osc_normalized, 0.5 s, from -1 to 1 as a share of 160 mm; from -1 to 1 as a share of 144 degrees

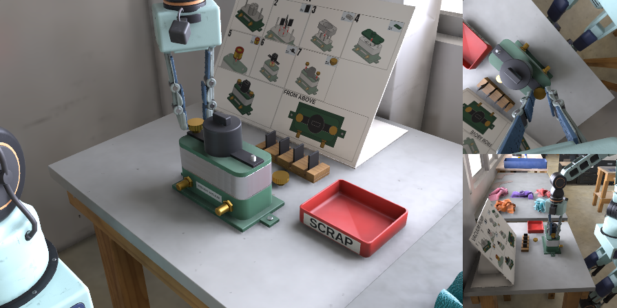R 410 72 137, 0 1 -100, -87 49 0, 29. Camera -55 -538 513, 57 64 -51, 73 -68 -5

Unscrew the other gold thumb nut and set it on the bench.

[-0.001, 0.002, 0.000, 0.000, 0.000, 0.442, 0.73]
